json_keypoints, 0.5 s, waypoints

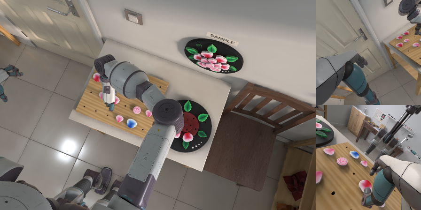R 528 81 52, 0 -1 -100, -97 -24 0, 29, tips 24 24 134, 25 92 136, 9 55 93. L 379 522 235, 1 0 -100, -100 0 -1, 119, tips 22 14 152, 30 -130 154, 6 -130 154. Base. Camera 288 -267 1412, 21 8 -97, 36 -93 0
{"right": {"points": [527.4, 82.2, 172.3, 551.4, 87.1, 52.3, 503.8, 75.4, 52.3], "thumb": [24.1, 24.0, 133.6], "index": [24.6, 92.4, 135.6], "middle": [8.7, 54.5, 93.0]}, "left": {"points": [378.6, 521.5, 354.7, 309.8, 521.9, 234.3, 448.8, 521.9, 235.1], "thumb": [21.5, 13.6, 151.9], "index": [29.9, -129.6, 153.6], "middle": [5.8, -130.1, 154.5]}, "base": [0.0, 0.0, 0.000]}

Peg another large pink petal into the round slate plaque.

{"right": {"points": [528.3, 85.9, 162.0, 553.7, 91.8, 42.3, 505.5, 80.1, 41.8], "thumb": [24.1, 24.1, 133.7], "index": [24.7, 91.8, 135.7], "middle": [8.7, 54.5, 93.1]}, "left": {"points": [378.3, 520.8, 355.3, 309.7, 521.2, 234.8, 448.7, 521.1, 235.8]}}
